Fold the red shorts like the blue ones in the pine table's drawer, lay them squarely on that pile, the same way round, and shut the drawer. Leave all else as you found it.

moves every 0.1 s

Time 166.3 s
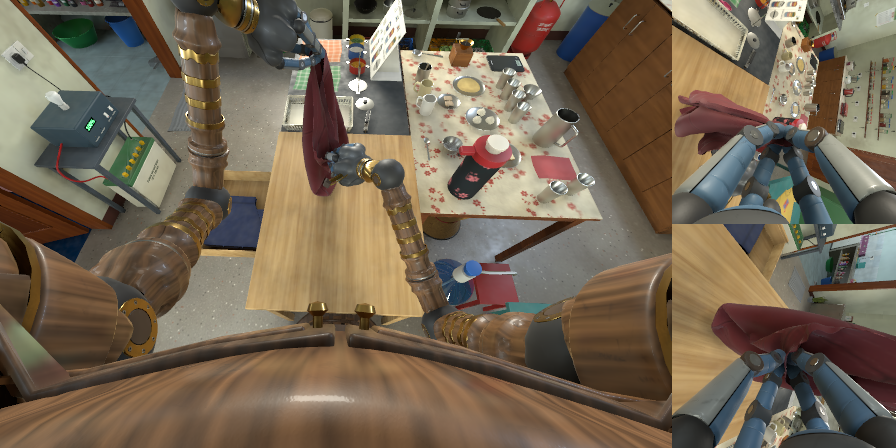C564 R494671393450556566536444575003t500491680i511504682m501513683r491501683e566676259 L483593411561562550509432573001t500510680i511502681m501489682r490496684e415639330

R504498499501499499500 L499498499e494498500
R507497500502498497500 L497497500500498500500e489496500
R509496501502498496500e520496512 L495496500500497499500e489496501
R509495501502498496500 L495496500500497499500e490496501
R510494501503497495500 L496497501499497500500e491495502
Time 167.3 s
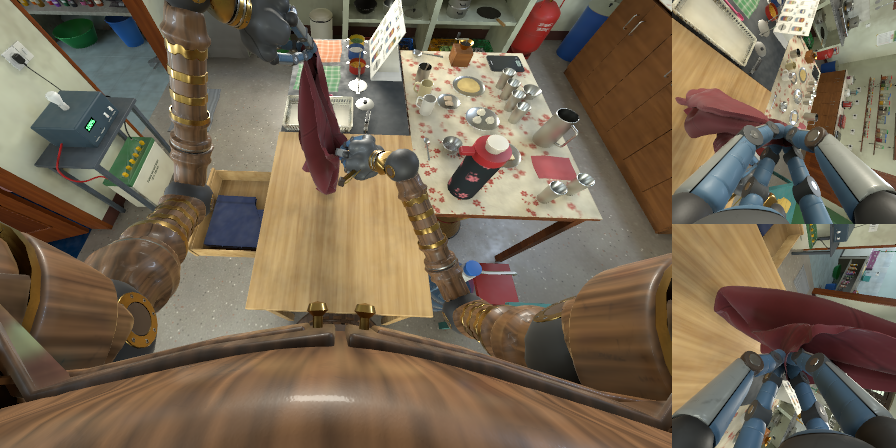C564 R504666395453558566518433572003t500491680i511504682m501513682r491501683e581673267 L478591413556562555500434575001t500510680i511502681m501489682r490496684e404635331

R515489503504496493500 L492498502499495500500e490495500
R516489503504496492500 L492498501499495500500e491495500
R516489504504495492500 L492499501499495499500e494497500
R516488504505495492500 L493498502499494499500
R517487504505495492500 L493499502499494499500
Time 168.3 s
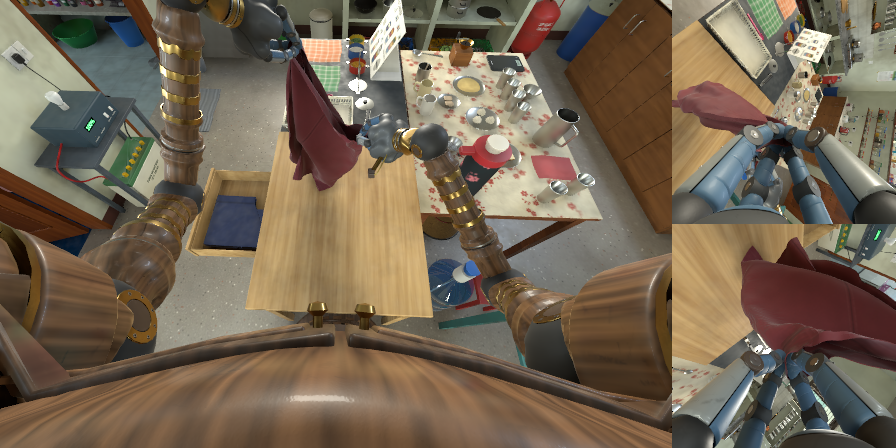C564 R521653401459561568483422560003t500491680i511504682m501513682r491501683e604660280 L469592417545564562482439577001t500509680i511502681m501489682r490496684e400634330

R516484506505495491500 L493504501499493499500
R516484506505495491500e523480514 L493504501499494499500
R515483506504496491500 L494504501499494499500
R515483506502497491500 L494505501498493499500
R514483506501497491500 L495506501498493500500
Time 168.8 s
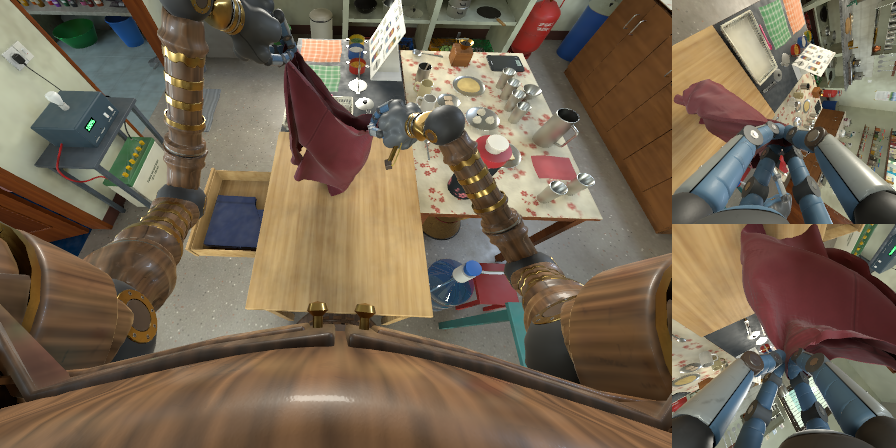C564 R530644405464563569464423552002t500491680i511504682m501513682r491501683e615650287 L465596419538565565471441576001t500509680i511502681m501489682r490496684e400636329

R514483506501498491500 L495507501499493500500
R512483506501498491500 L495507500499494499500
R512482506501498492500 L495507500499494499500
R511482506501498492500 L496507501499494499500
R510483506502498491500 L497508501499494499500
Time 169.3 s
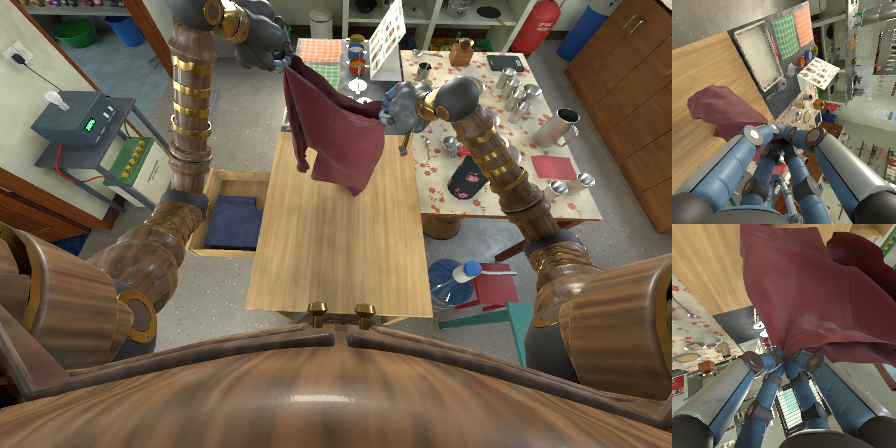C564 R537635409472567568450429549002t500491680i511504682m501513682r491501683e622638297 L462600420531567568462444573001t500509680i511502681m501489682r490496684e402638327

R510483506502498491500e511476517 L497508500498494499500
R510483506501498492500e511476516 L498509500498494500500
R509483506501498493500e508478515 L498509500499494500500
R508484505501498493500 L499508499499494499500
R507485505501498492500 L499507499499495499500
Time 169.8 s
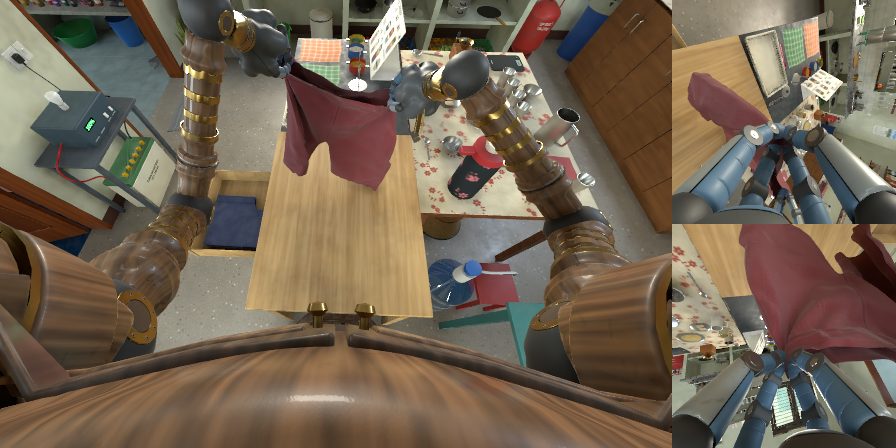C564 R543627413480569569438436546002t500491680i511504682m501513682r491501683e628626304 L461606421524569569453447570001t500509680i511502681m501489682r490496684e404641325

R506485505501498493500 L499508500499495500500
R505485505501499493500 L499509500499495500500
R505486504501499494500 L500508500499495499500
R504487504501498494500 L500507499499496499500
R504488503501499494500 L500506499500496500500
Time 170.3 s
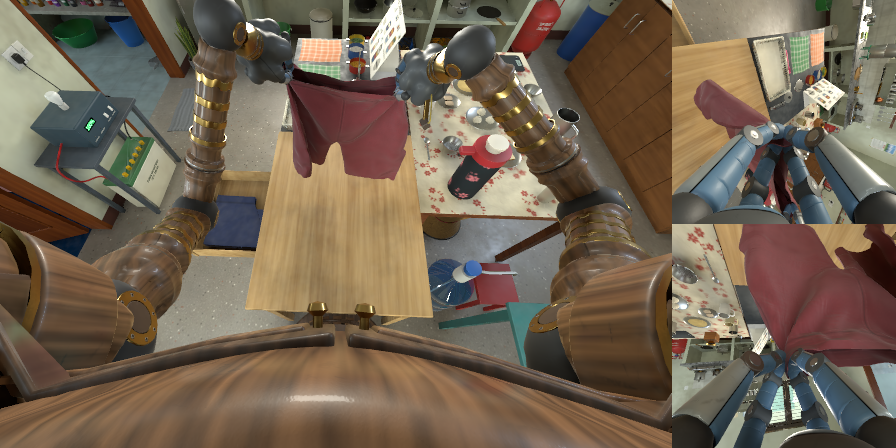C564 R546620416486571569429444543002t500491680i511504682m501513682r491501683e630616310 L461611422519570569446449567001t500509680i511502681m501489682r490496684e406643324

R503489503501499495500 L500506499500496500500
R503489503501499496500 L500505499499497499500
R502490502501499496500 L500504499499497499500
R502492502501499496500 L500504499
R501495501 L500502499500499500500
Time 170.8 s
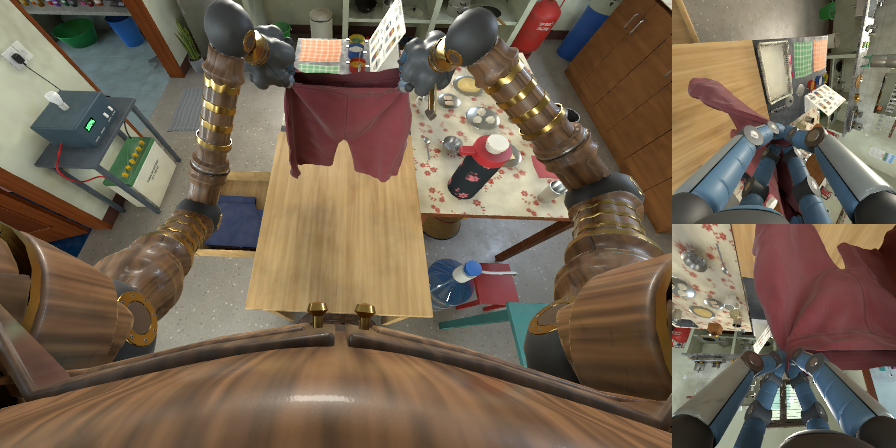C564 R548615418491571570424450541002t500491680i512504682m501513682r491501683e630610313 L461614422516571569442450564001t500509680i511501681m501489682r490496684e407645323

hold
hold
hold
hold
hold
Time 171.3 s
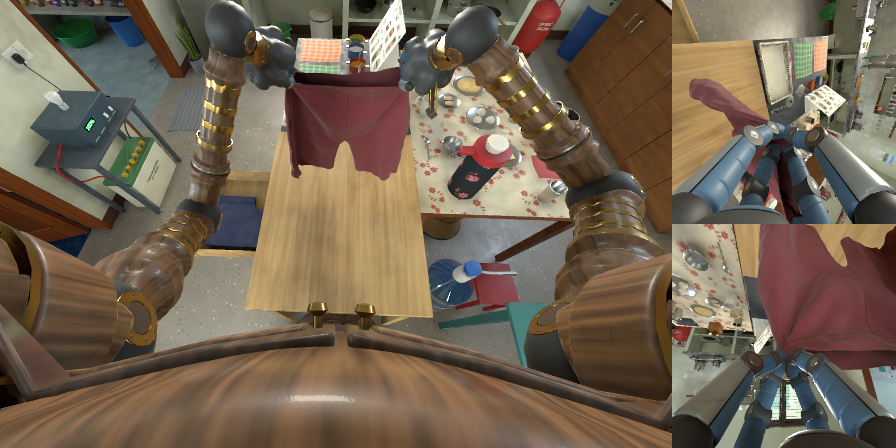C564 R548615419491571570423450541002t500491680i512504682m501513682r491501683e630610314 L461614422516571569442450564001t500509680i511501681m501489682r490496684e407645323

hold
hold
hold
hold
hold
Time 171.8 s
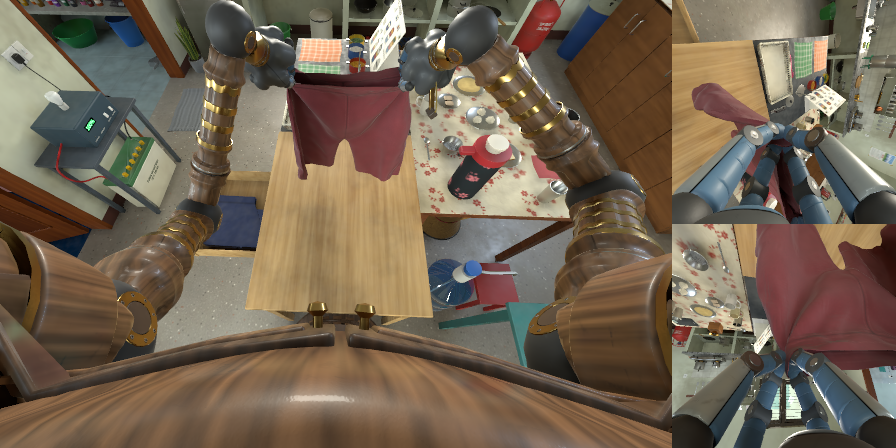C564 R548615419491571570423450541002t500491680i512504682m501513682r491501683e630610314 L461614422516571569442450564001t500509680i511501681m501489682r490496684e407645323

hold
hold
hold
hold
hold
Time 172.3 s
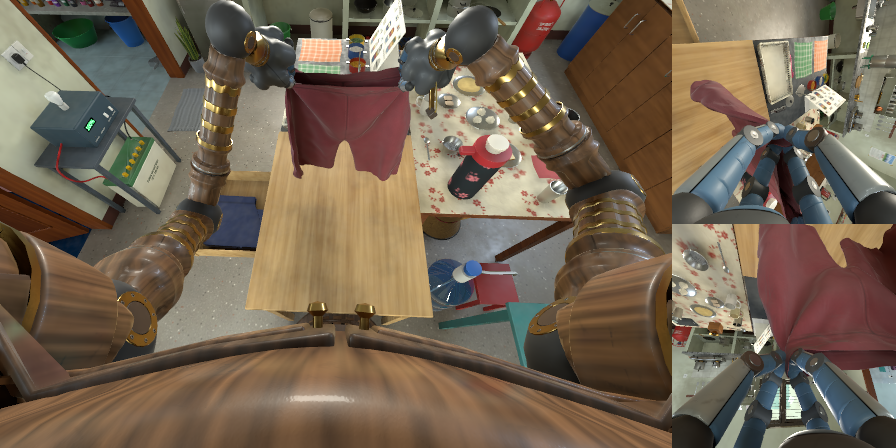C564 R548615419491571570423450541002t500491680i512504682m501513682r491501683e630610314 L461614422516571569442450564001t500509680i511501681m501489682r490496684e407645323

hold
hold
hold
hold
hold
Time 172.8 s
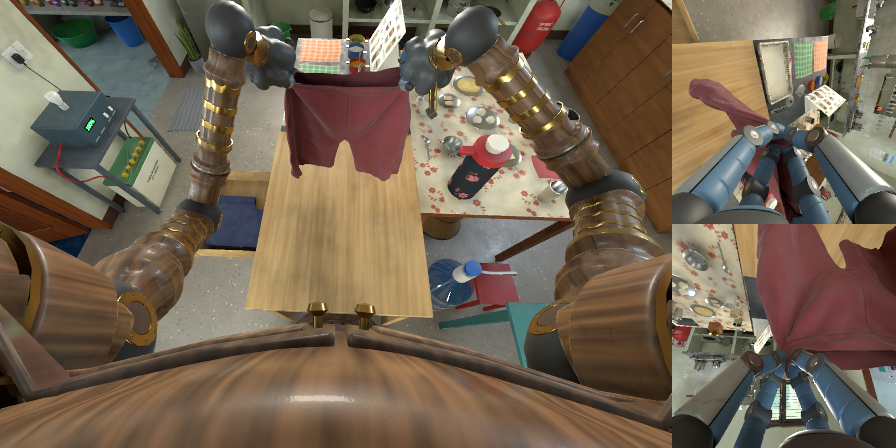C564 R548615419491571570423450541002t500491680i512504682m501513682r491501683e630610314 L461614422516571569442450564001t500509680i511501681m501489682r490496684e407645323

hold
hold
hold
hold
hold
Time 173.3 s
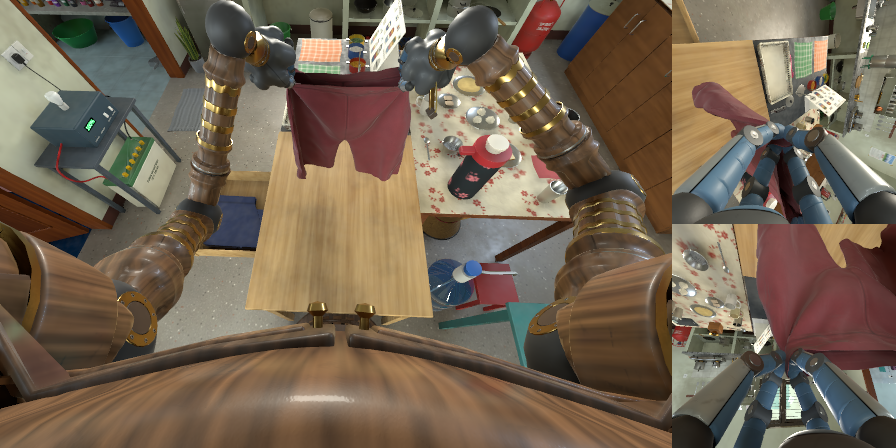C564 R548615419491571570423450541002t500491680i512504682m501513682r491501683e630610314 L461614422516571569442450564001t500509680i511501681m501489682r490496684e407645323

hold
hold
hold
hold
hold
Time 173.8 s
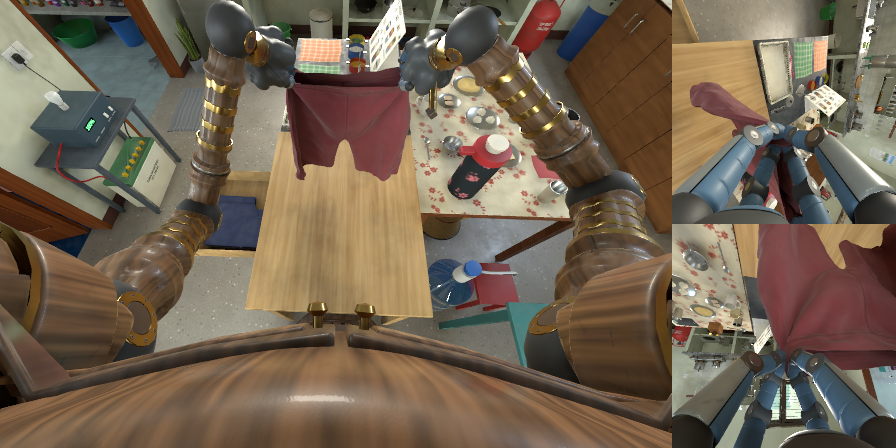C564 R548615419491571570423450541002t500491680i512504682m501513682r491501683e630610314 L461614422516571569442450564001t500509680i511501681m501489682r490496684e407645323

hold
hold
hold
hold
hold
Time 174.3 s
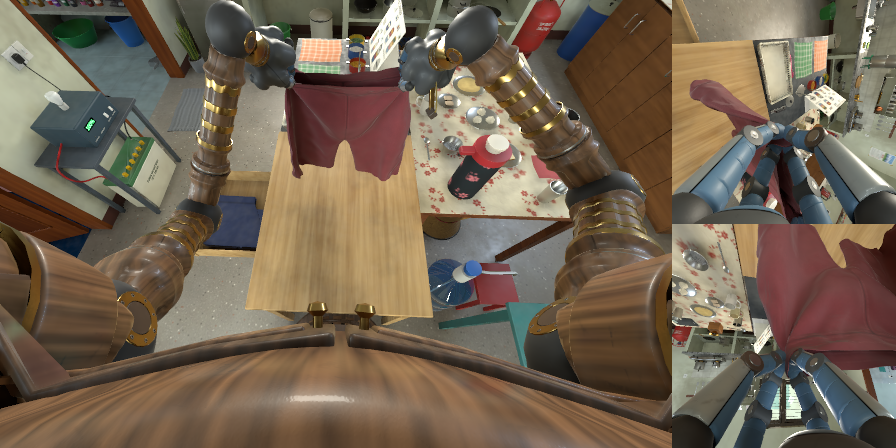C564 R548615419491571570423450541002t500491680i512504682m501513682r491501683e630610314 L461614422516571569442450564001t500509680i511501681m501489682r490496684e407645323

hold
hold
hold
hold
hold
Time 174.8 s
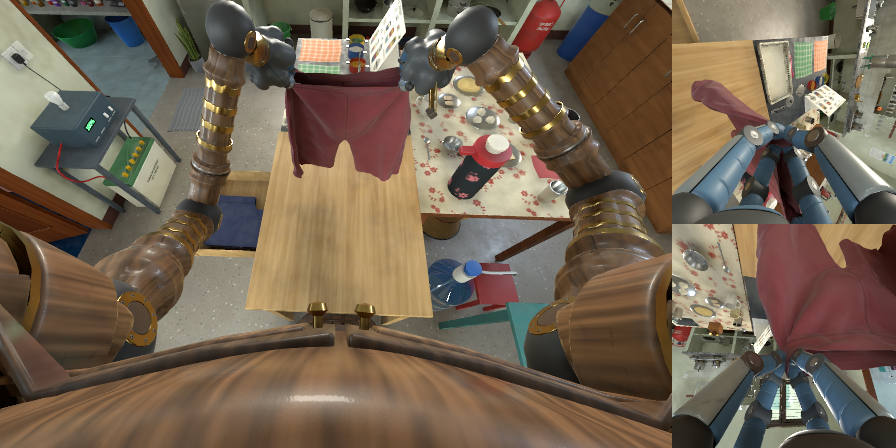C564 R548615419491571570423450541002t500491680i512504682m501513682r491501683e630610314 L461614422516571569442450564001t500509680i511501681m501489682r490496684e407645323

hold
hold
hold
hold
hold
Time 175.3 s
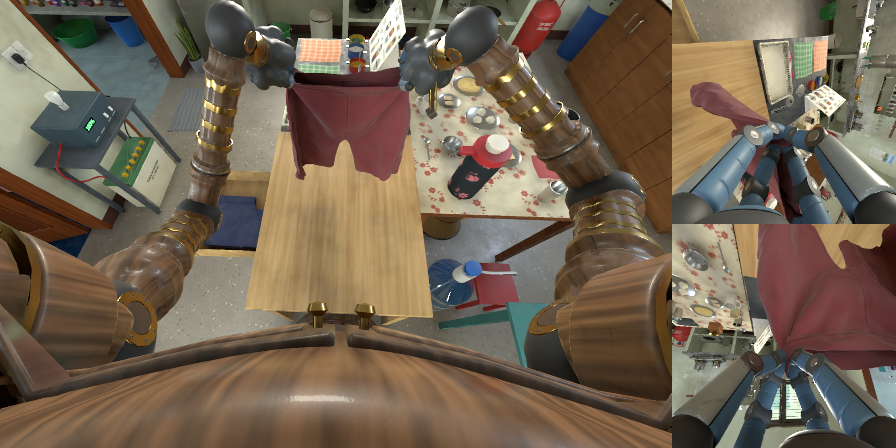C564 R548615419491571570423450541002t500491680i512504682m501513682r491501683e630610314 L461614422516571569442450564001t500509680i511501681m501489682r490496684e407645323

hold
hold
Le505501500
Le514505499
Le520508499
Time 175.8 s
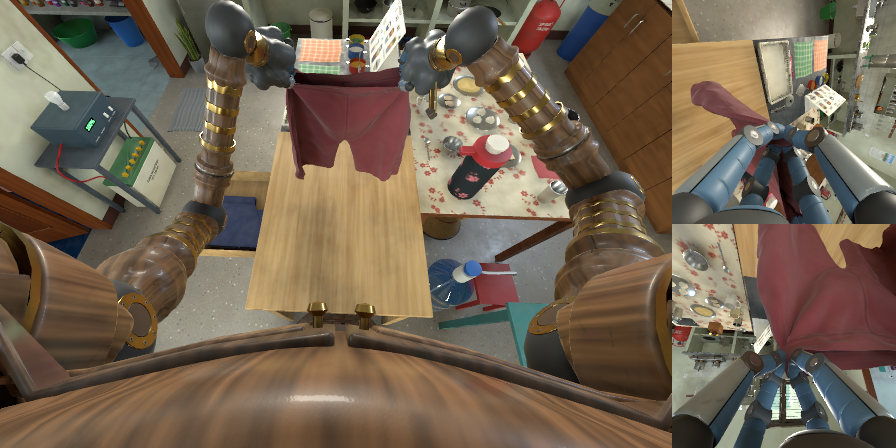C564 R548615419491571570423450541002t500491680i512504682m501513682r491501683e630610314 L462614422516571569442450565001t500509680i511501681m501489682r490496684e410646322

Le522508499
Le523507498
Le523506498
Le522506498
Le521505499
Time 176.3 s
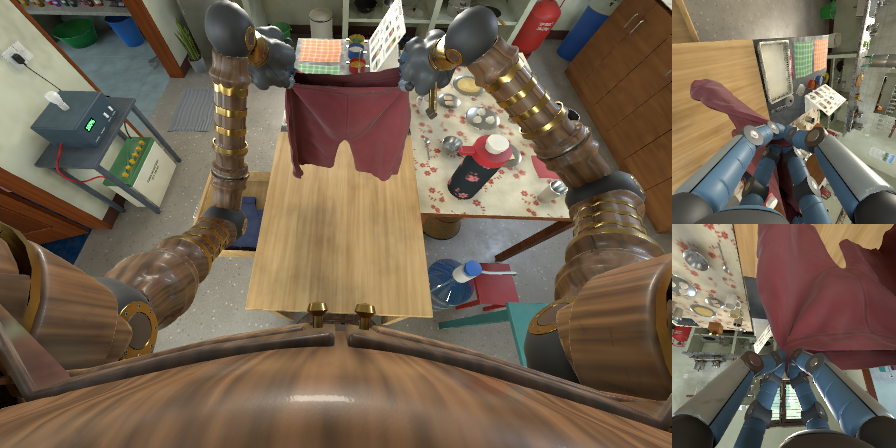C564 R548615419491571570423450541002t500491680i512504682m501513682r491501683e630610314 L461614422516571569442450565001t500509680i511501681m501489682r490496684e422650321

Le521504499
Le521503498
Le521503498
Le521502499
Le520502499
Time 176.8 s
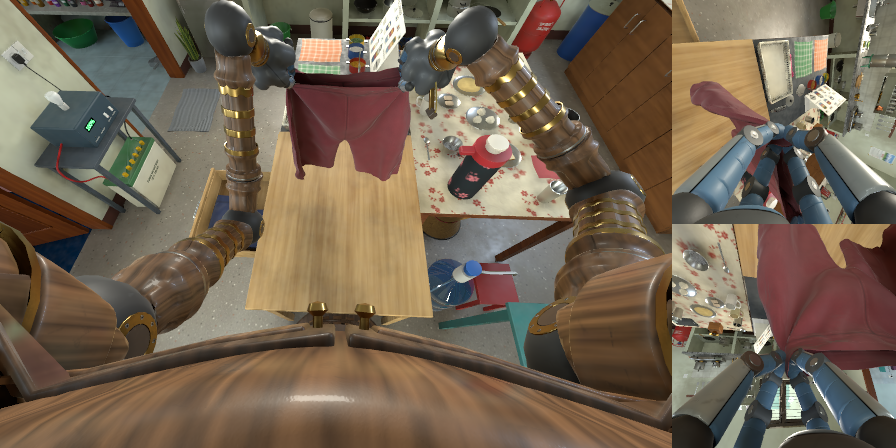C564 R548615419491571570423450541002t500491680i512504682m501513682r491501683e630610314 L461614422516571569442450565001t500509680i511501681m501489682r490496684e433652320

R499498498 Le520501498
Le520501498
Le520500498
Le520500499
Le520499499
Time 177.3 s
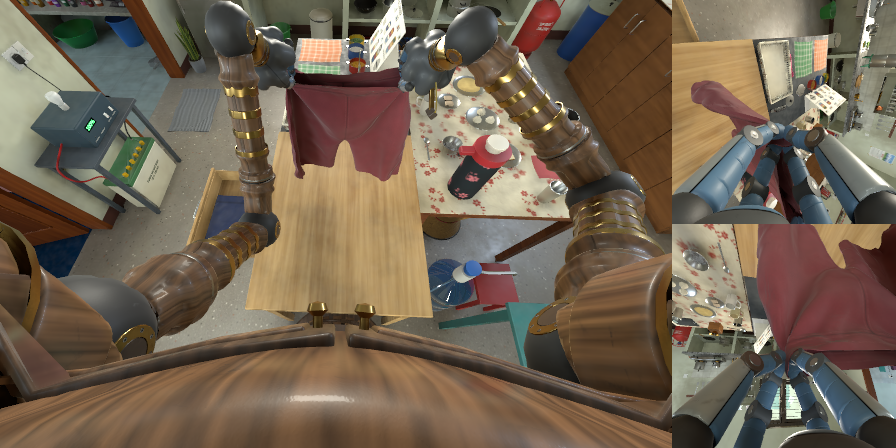C564 R548615419491571570423450541002t500491680i512504682m501513682r491501683e630610314 L461614422516571569442450565001t500509680i511501681m501489682r490496684e444653318

Le520499499
Le518498499
Re492511501
Re484523501
Re479528501
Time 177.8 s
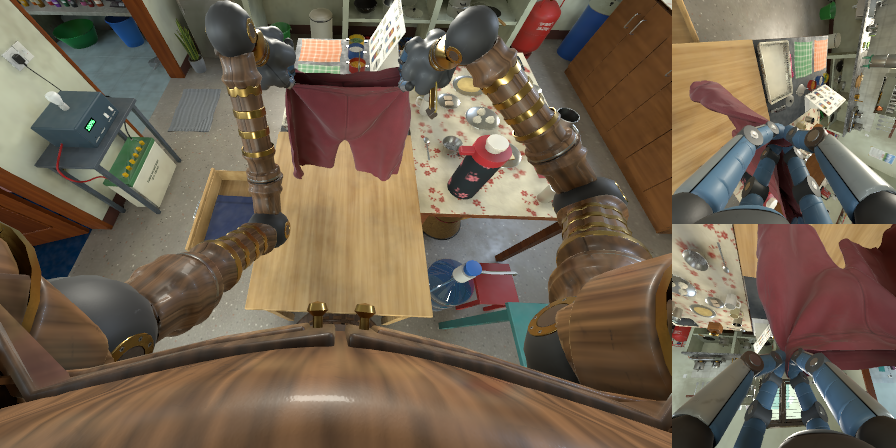C564 R548615419491571570423450540002t500491680i512504682m501513682r491501683e627615314 L461614422516571569442450564001t500509680i511501681m501489682r490496684e451652318

Re478527501
Re477526501
Re477524501
Re476523501
Re476521501
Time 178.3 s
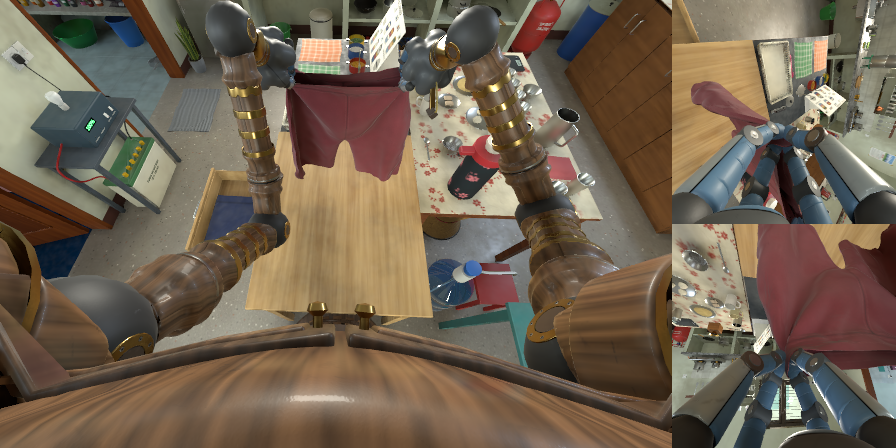C564 R548615419491571570423450540002t500491680i512504682m501513682r491501683e615629314 L461615422516571569442450564001t500509680i511501681m501489682r490496684e451652318

Re476520501
Re476518501
Re475517501
Re475516501
Re476515501
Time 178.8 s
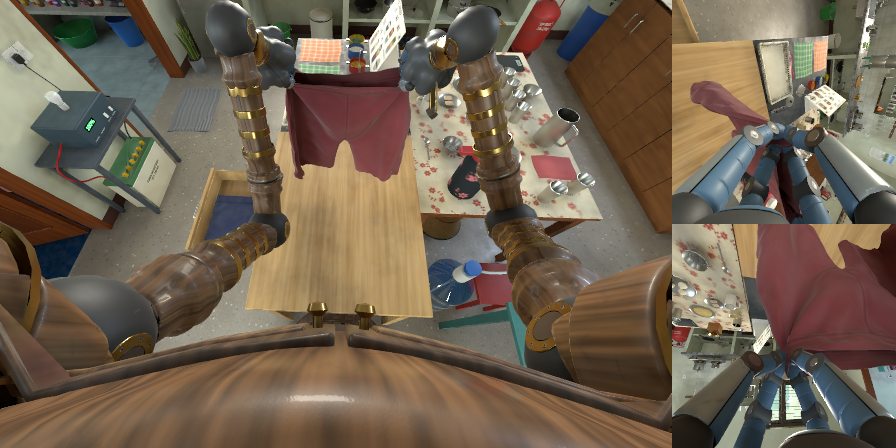C564 R548615419491571570423450540002t500491680i512504682m501513682r491501683e602639314 L461614422516571569442450564001t500509680i511501681m501489682r490496684e451652318

Re476513500
Re476512500
Re476511501
Re477510501
Re477509500
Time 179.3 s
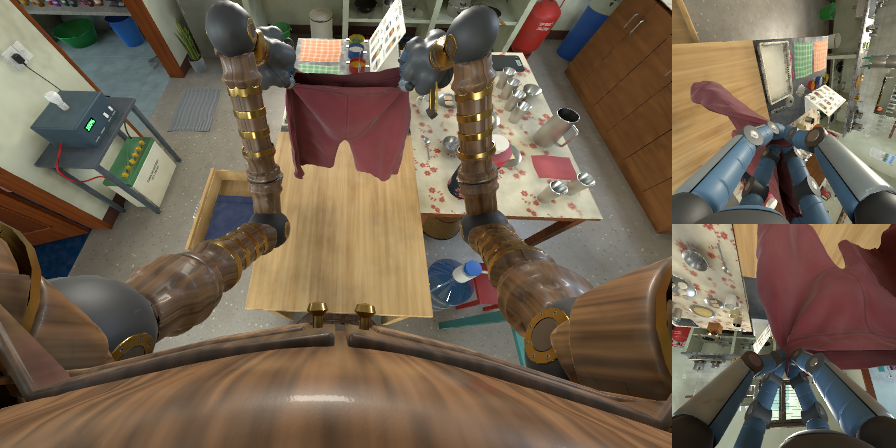C564 R548615419491571570423450540002t500491680i512504682m501513682r491501683e589646314 L461614422516571569442450564001t500509680i511501681m501489682r490496684e451652318

Re477508500
Re478507500
Re479506501
Re478506501
Re478505501
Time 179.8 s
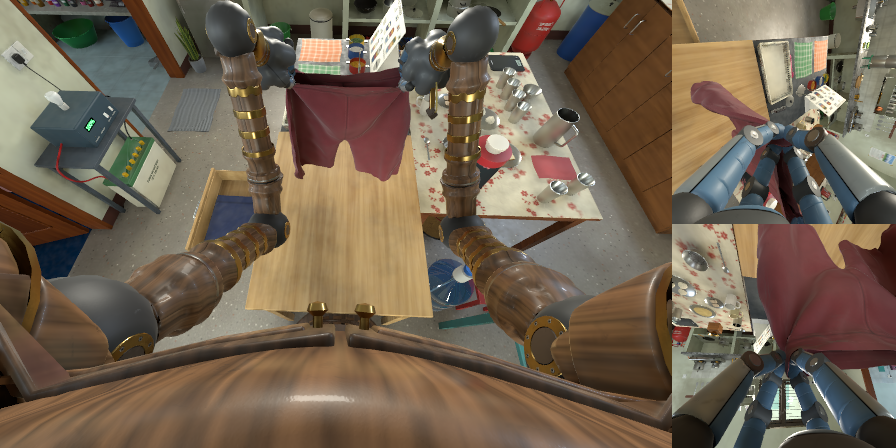C564 R548615419491571570423450540002t500491680i512504682m501513682r491501683e577650313 L461614422516571569442450564001t500509680i511501681m501489682r490496684e451652318

Re479504500
R499500498e482504500 L499500498
R499503497e491504498 L499503497
R500506497500500500500e501503496 L499506497
R501508496e504503494 L499508496499500500500
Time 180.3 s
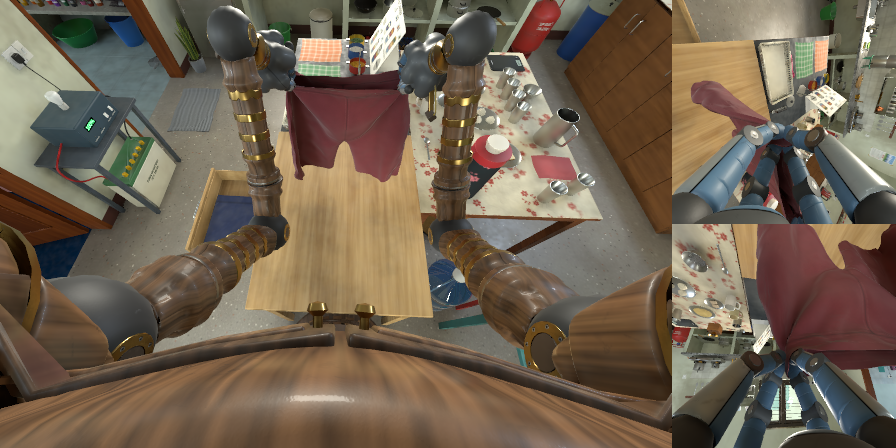C564 R548616418491571570423450540002t500491680i512504682m501513682r491501683e571652312 L461616422516571569442450564001t500509680i511501681m501489682r490496684e451653316

R500510494499500500500 L499510495
R500511494 L499511494499500500500
R500511494499499500500 L499511493
R499512493 L499512493
R499513492 L499513493499501500500
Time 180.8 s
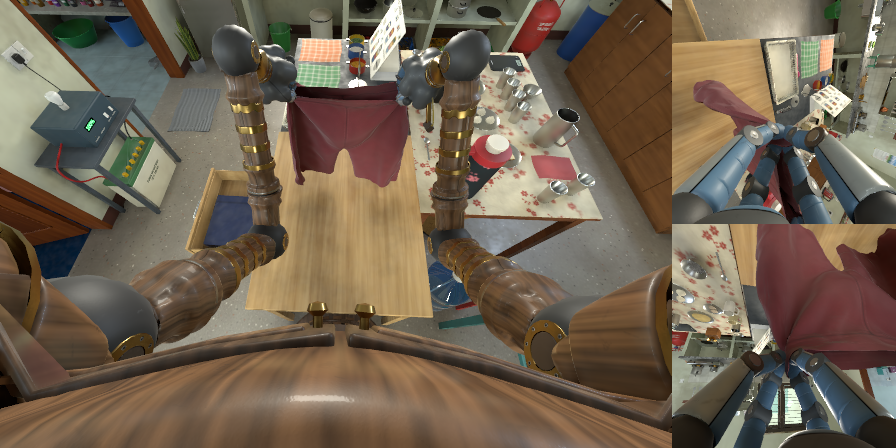C564 R548624415490572569423450541002t500491680i512504682m501513682r491501683e571656307 L461624419516572568442451566001t500509680i511501681m501489682r490496684e450657311

R500514492499500500500 L499515492
R500516491 L499516491499500500500
R500517490499499500500 L499518489499500500500
R500518488499499500500 L499518488499501500500
R500520487499499500500 L498520487499501500500e499510483
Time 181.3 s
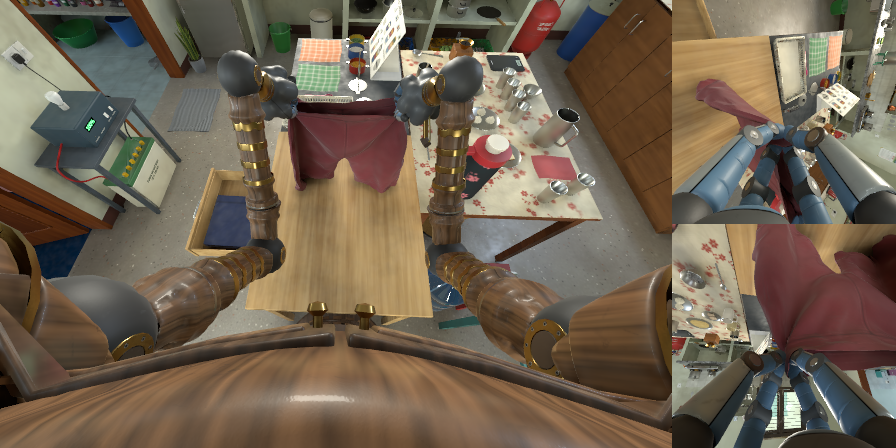C564 R548633411489573567423451541002t500491680i512504682m501513682r491501683e569662299 L461633415517573566443453567001t500509680i511501681m501489682r490496684e448662304

R499522485 L498522485499500500500
R499523484498500500500 L499523484499500500500
R499524482 L498524483498500500500
R500525481499499500500 L498525481498501500500
R500527480499499500500 L499526479
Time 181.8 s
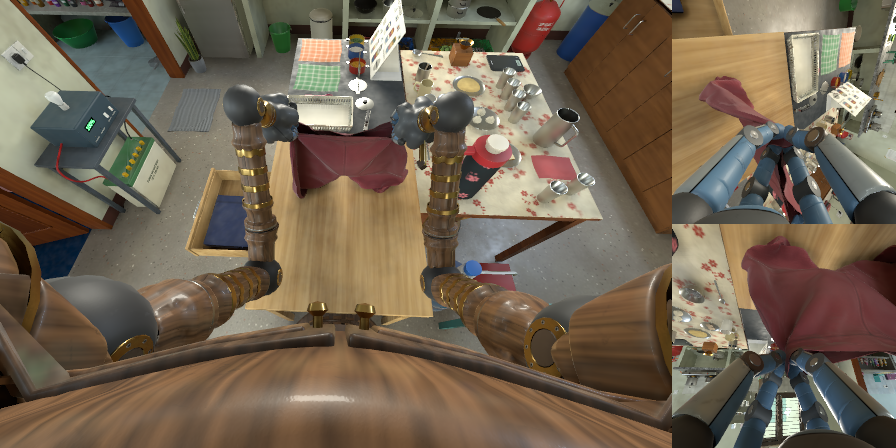C564 R548646403488575565423452541002t500491680i512504682m501513682r491501683e566669285 L460646407517575564444455569001t500509680i511501681m501489682r490496684e445669291

R500527479498499500500 L499527478499501500500
R499527477 L498528478
R499527477 L498528478498500500500
R499528477499500499500 L498527477
R499527477498499500500 L498527476499501500500
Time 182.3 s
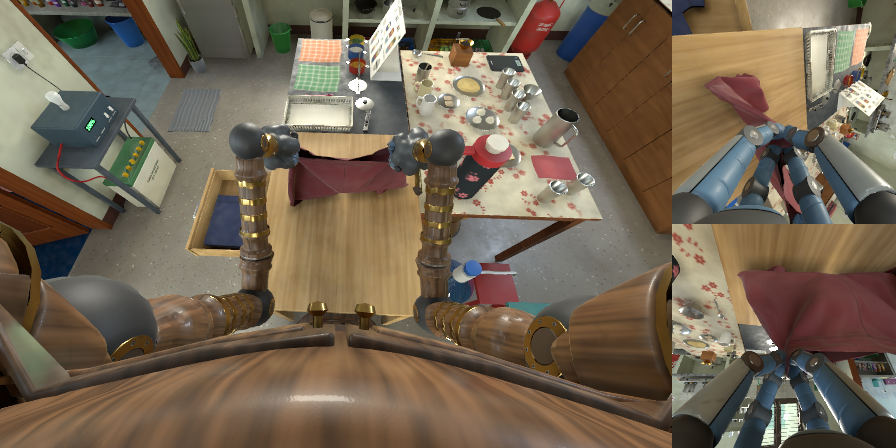C564 R547664390488577563422453542002t500491680i512504682m501513682r491501683e560675267 L460663394518577562444456571001t500509680i511501681m501489682r490496684e440675273

R500527477498499500500 L498527476498501500500
R500526477 L499526477
R500525477498500500500 L499526477499501500500
R500525476498499500500 L498525476499501500500
R499525476 L498525476498500500500
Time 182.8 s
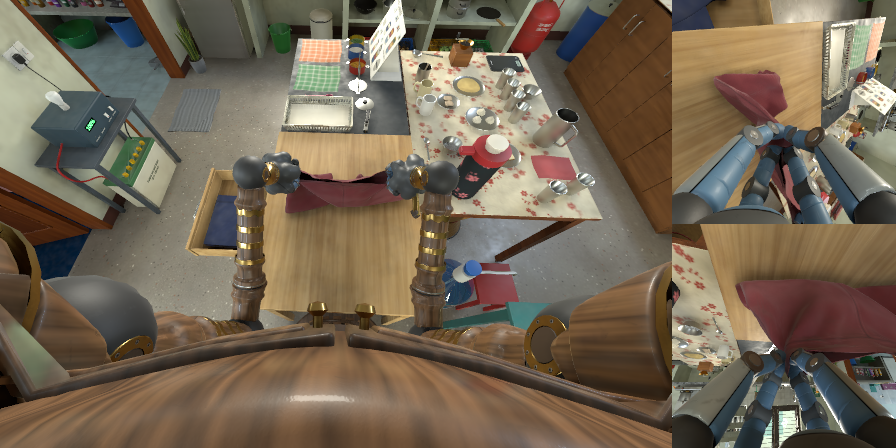C564 R547678378486578561422454542002t500491680i512504682m501513682r491501683e554678249 L459678382519578559445458573001t500509680i511501681m501489682r490496684e435678254

R499525475498499500500 L499525476498500500500
R499525475 L499525475499501500500e487498469
R500525475499500500500 L499524475499501500500
R500524474498500500500 L498524475498501500500
R499524474498499500500 L498524474
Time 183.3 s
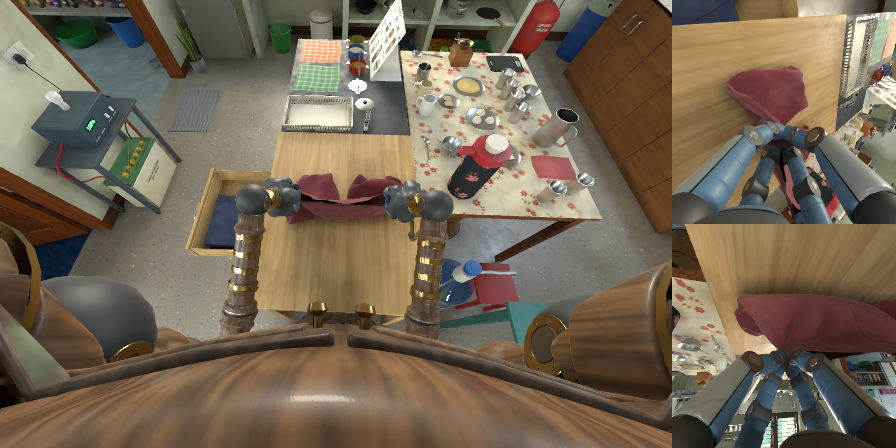C564 R546691366486580558422455543002t500491680i512504682m501513682r491501683e547677230 L459691370519580557446460574001t500509680i511501681m501489682r490496684e429677237

R499524474 L498524473499501500500
R500523473499499500500e500494468 L498523473498501500500
R500522473498499500500e504493469 L499522473
R500522473e499492471 L499522473499501500500
R500522473498500500500e501491470 L499522473499501500500
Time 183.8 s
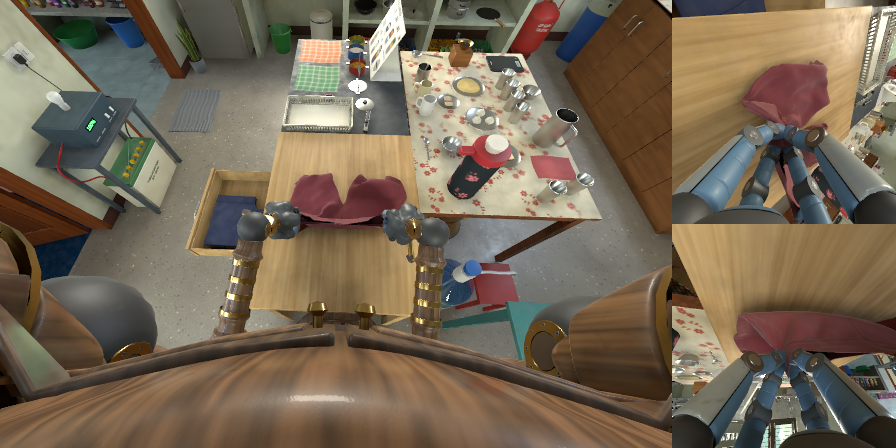C564 R546706351484581556422455543002t500491680i512504682m501513682r491501683e545673213 L458705354520581554447462576001t500509680i511502681m501489682r490496684e422673219

R499520473e507491470 L498521473498500500500
R500519473499499500500 L498519473498500500500
R501519472498499500500 L499519472498501500500
R500518471 L499519471
R499518470499499499500 L498519470499501500500
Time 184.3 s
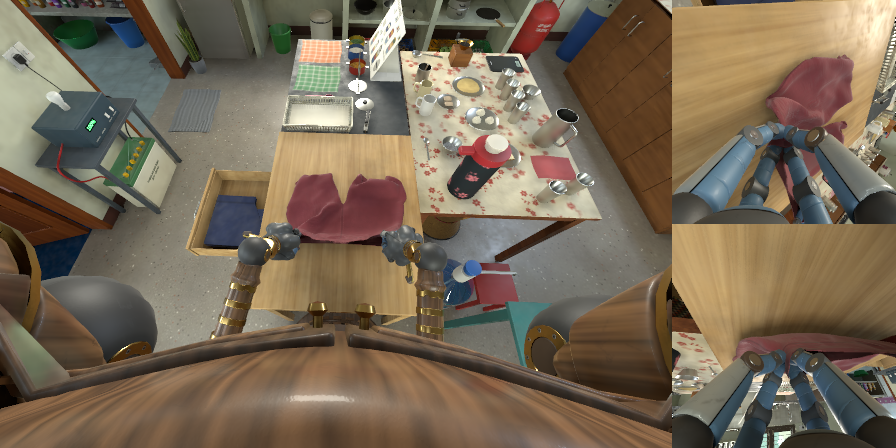C564 R545716336484583554421456543002t500491680i512504682m501513682r491501683e546667197 L457716340521583552448465578001t500509680i511502681m501489682r490496684e417667204

R499518470499499500500 L498518469499501500500
R500517470499499500500 L498517470498501500500e495485474
R500516470499499500500 L499516471e497485476
R500515472498499500500 L499515472e495485477
R500514473 L499514472499501500500e494485479
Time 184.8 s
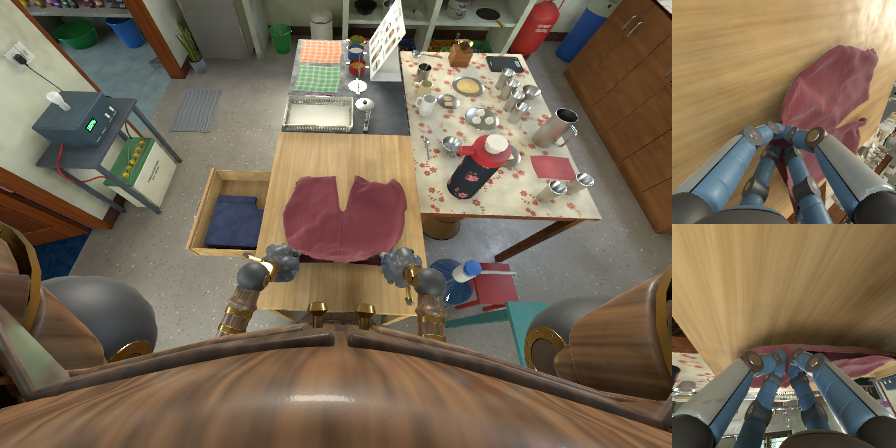C564 R545726320483584551421457543002t500491680i512504682m501513682r491501683e545659183 L456725324521584550449466579001t500509680i511502681m501489682r490496684e414658191

R500512474 L498513474498501500500e495486481
R500511476499500500500 L498511476
R500509479498499500500 L499509479499500500500
R500508480498499500500 L499508480498500500500
R500507482 L499507482498501500500
